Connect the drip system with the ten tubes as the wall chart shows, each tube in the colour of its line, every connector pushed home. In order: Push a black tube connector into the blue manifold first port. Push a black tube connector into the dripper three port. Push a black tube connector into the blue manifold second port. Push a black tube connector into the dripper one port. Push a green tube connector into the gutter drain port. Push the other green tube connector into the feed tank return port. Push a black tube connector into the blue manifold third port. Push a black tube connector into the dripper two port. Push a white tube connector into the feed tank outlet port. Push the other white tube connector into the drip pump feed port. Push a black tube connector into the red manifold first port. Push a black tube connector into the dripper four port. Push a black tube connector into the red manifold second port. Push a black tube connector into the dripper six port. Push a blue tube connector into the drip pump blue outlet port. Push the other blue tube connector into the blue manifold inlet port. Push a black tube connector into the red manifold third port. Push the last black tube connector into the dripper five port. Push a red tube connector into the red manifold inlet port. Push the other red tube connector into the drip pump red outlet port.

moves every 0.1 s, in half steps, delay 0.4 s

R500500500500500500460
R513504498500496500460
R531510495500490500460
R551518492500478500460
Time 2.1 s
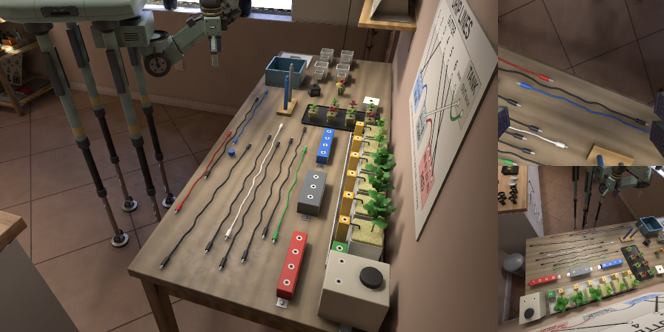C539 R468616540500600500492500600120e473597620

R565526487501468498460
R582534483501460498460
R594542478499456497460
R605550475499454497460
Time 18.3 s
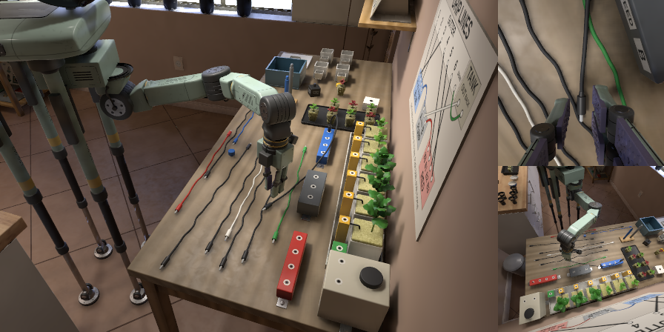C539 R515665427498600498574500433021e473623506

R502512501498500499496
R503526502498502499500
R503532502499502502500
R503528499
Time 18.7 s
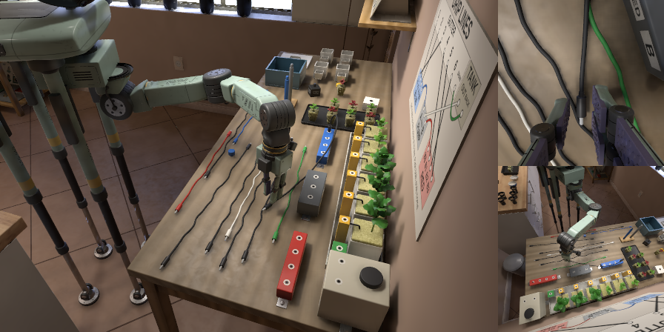C539 R515668427497600498573500432021e474625506

R500522500
R499514502500500500483
R499506502
hold
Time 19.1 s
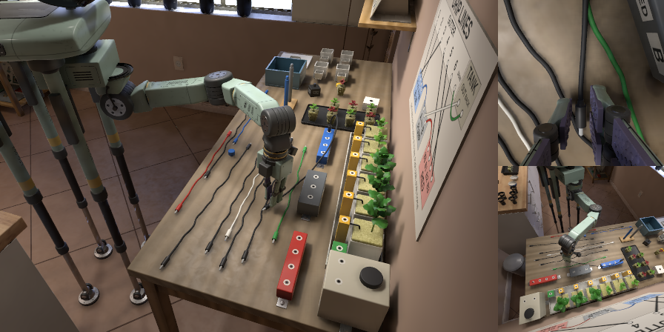C539 R515673427497600497573500431017e475628507

R500502500
hold
hold
hold
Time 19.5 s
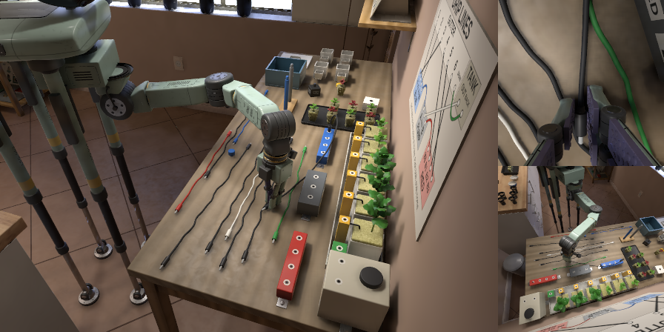C539 R515676427497600497573500431011e475629507

hold
R502480501
R504454500501500498500
R512430503507502492500
R522418506515506486500
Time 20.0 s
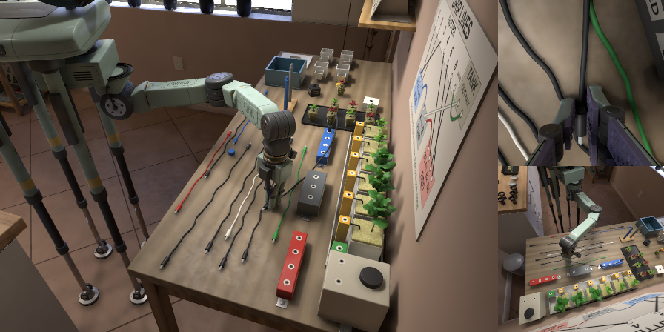C539 R515676427497600497573500431011e475629507

R532422512530508471500
R542430515544508456500
R550436517550510446500
R555448520549510443500
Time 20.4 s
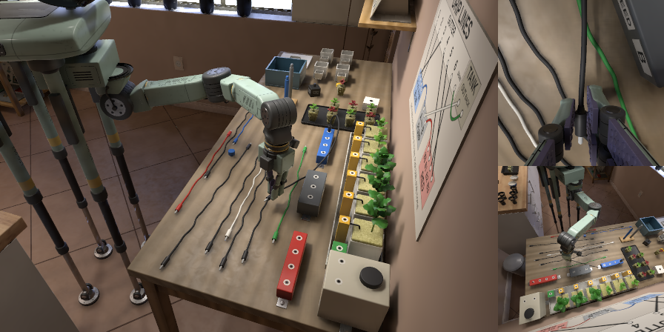C539 R517667427499600499572500431011e474624505

R562458524550510441500
R566468526547508442500
R568474530546510441500
R573482533547510439500
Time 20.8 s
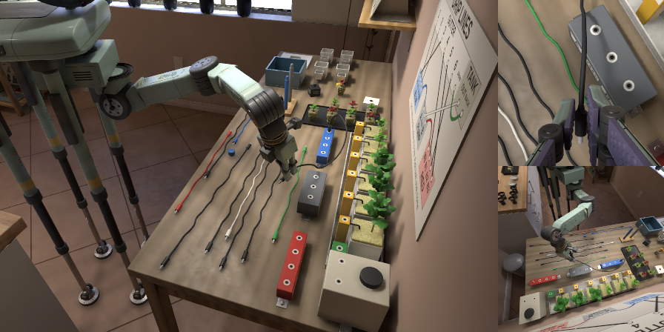C539 R527650431533590529567500426011e468612494

R578488536545510438500
R584494539542512439500
R589500547532512454500
R595506555524510467500
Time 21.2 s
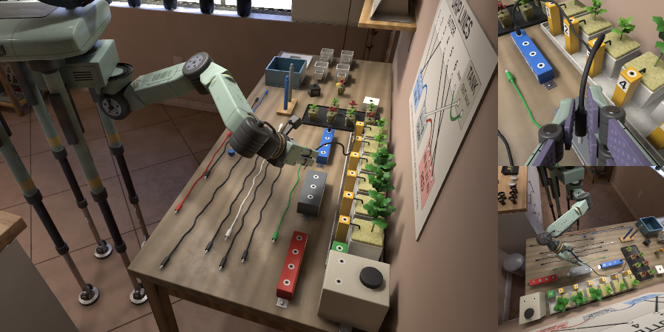C539 R541643437567553552562499421011e465607489

R586510552512506484500
R572510544504504493500
R554508534
R541508526
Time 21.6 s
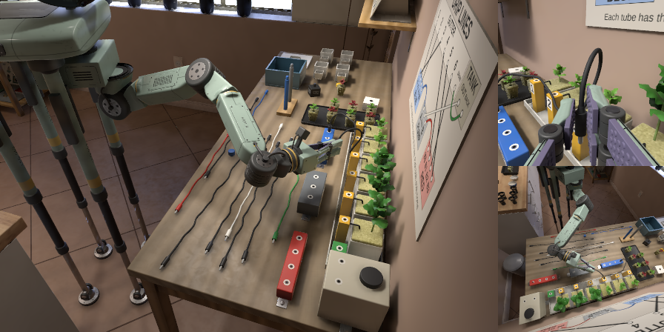C539 R560641446583508555556498417011e466611489

R521508515
R508504507
R502502501
hold
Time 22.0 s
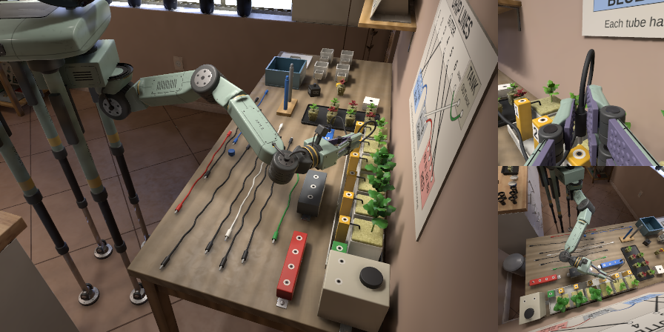C539 R574642455584502554554498416011e469617491

hold
hold
hold
hold
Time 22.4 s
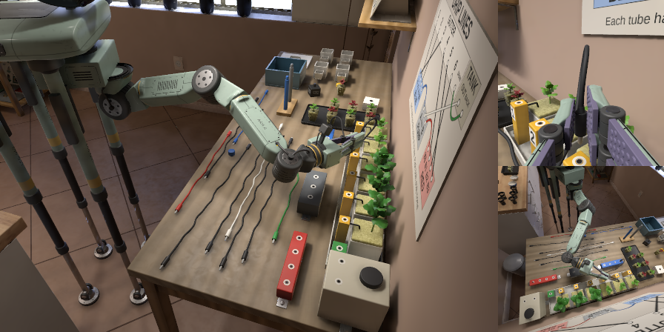C539 R576643456585502553553498415011e470618492

hold
R497508501
R497518501
R499522502
R500518500
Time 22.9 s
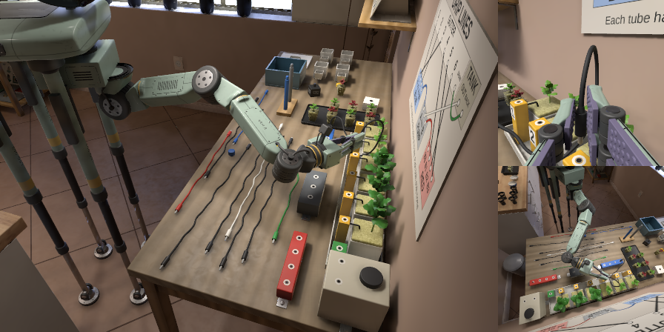C539 R576643456585502553553498415011e470618492

R500516500
R500516500
R500514500
R500514500
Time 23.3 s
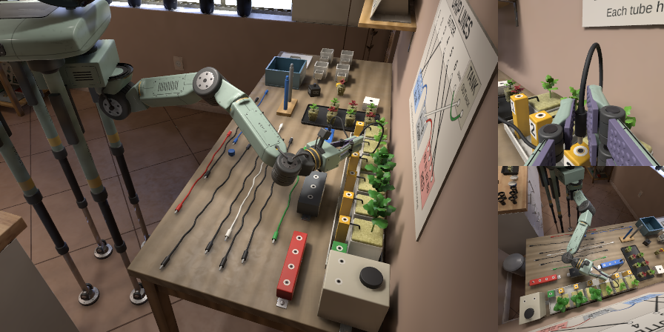C539 R575647456585502553553498416011e470619492

R498518499
R500522500
R500526500
R500532500
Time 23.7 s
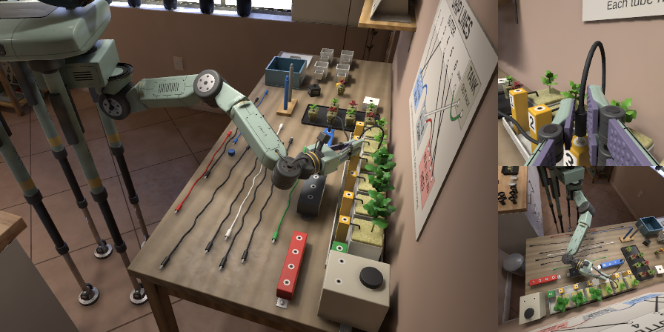C539 R575649456585501553553498415011e470621492

hold
R500522500
hold
hold
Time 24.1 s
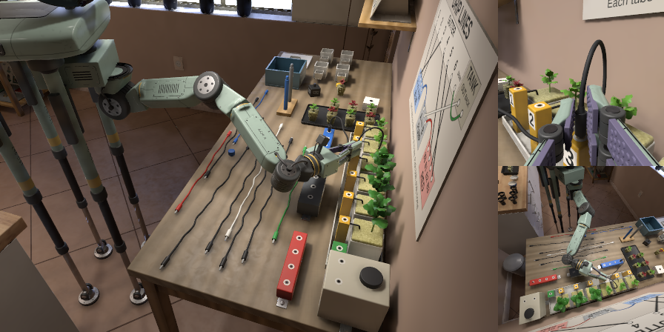C539 R575650456585500553553497415011e471623491

R500512500
R500504500499500506510
R500502500
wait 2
R497500498
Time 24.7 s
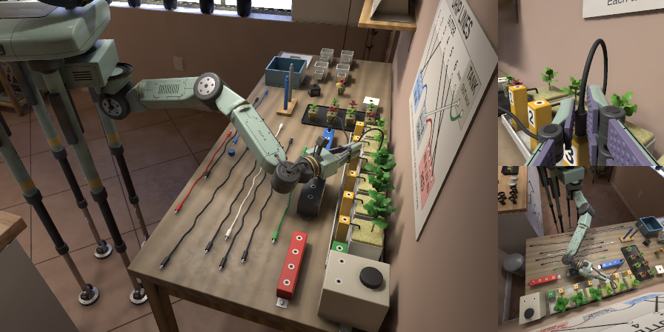C539 R575652456585500553553497415011e471623491

R486498492
R472494484498500503500
R457490475491500516500
R447488472483502529500
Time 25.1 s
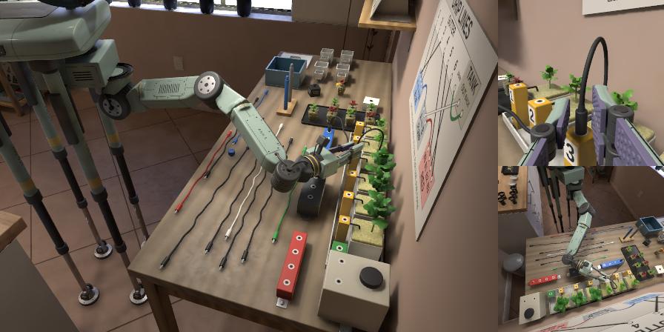C539 R575652456585502553553498415021e471623491

R444490477474512545500e497450556
R447492483470524556500e502456592
R451492493472536565500e510486619
R454492499476548565500e511510624
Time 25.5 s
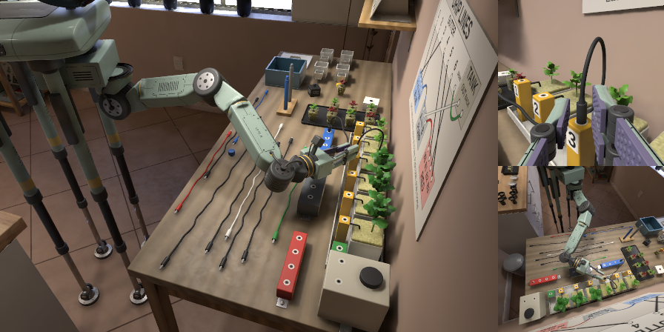C539 R571651454585505553553498415021e470619492

R460492509483556564500e503514615
R463490516489560563500
R464492523496562562500
R466494531503562562500
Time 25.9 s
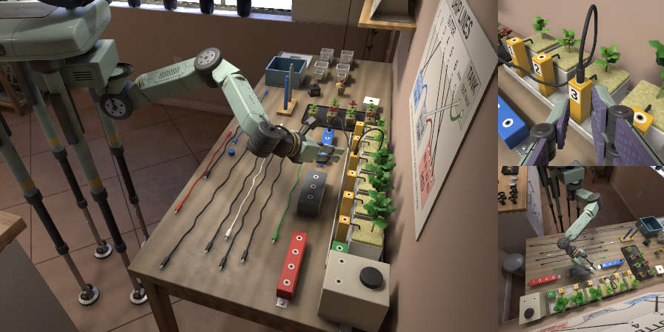C539 R559649449582543538542499409021e470611510

R469498538512562560500
R468500546516564560500
R468502555522566554500
R470504564525570545500
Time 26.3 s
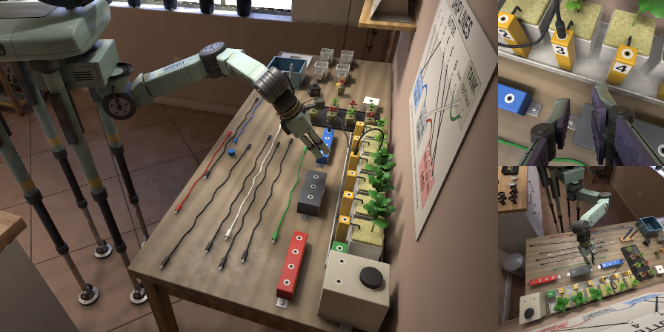C539 R549647452555584498495501400021e470613529

R473506575523578527500
R476510585515584513500
R481516593506584506500
R485524593502586504500
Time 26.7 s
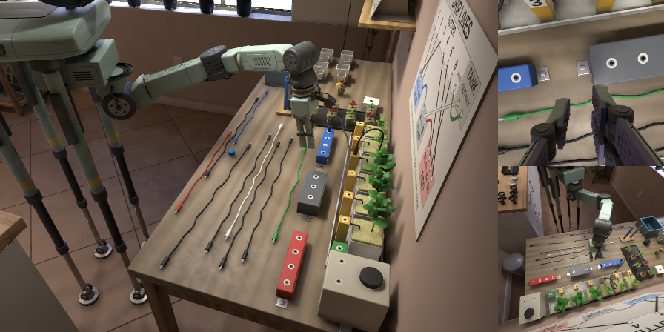C539 R542647462513599493450500413021e471614524

R488530585502584501500e478502586
R490540582502582501500e472502583
R491550571499568502500
R495562560499550502500
